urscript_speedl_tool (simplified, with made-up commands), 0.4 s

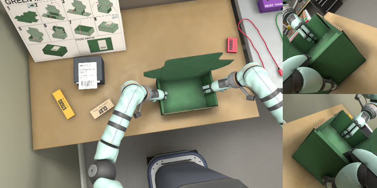R 306 962 208, -1 100 0, -100 -1 -8, 18, tips 14 43 101, 17 73 106, 3 74 105. L 63 970 172, 1 100 0, -97 1 -22, 6, tips 13 -44 103, 18 -62 105, 4 -64 104. Base. Camera 1810, 0 98 20, 100 0 0

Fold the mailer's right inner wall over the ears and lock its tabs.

right: speedl(in_tool([0.001, -0.003, 0.001, 0.00, 0.00, 0.00]), a=5)
right: rq_move(255)
right: set_thumb([0.000, 0.006, -0.001])
right: set_index([0.002, -0.006, -0.003])
right: set_middle([0.000, -0.006, -0.003])
left: speedl(in_tool([0.000, -0.001, 0.000, 0.00, 0.00, 0.00]), a=5)
left: rq_move(255)
left: set_thumb([0.000, 0.000, 0.000])
left: set_index([0.000, 0.000, 0.000])
left: set_middle([0.000, 0.000, 0.000])
set_base([0.000, 0.000, 0.000])
